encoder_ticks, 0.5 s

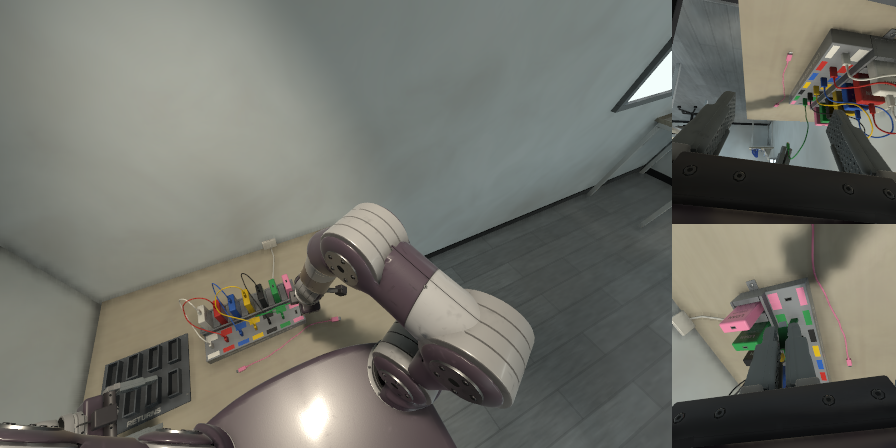R joints -25 -13 76 98 -95 3 36, 344 -67 199, 31 9 -95, -95 12 -30, 11. L joints 63 33 38 97 -147 -53 -2, 245 342 192, 16 -67 -73, 99 8 13, 94. Torso joints 845. Base. Camera 11 -30 913, 61 -26 -75, -39 -92 0
1762,1901,2916,3168,966,2081,2457,11,2770,2424,2484,3151,379,1450,2026,94,845,0,0,2048

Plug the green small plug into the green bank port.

1890,2218,2607,3054,834,1635,2496,0,2770,2424,2484,3152,380,1452,2025,94,845,0,0,2048
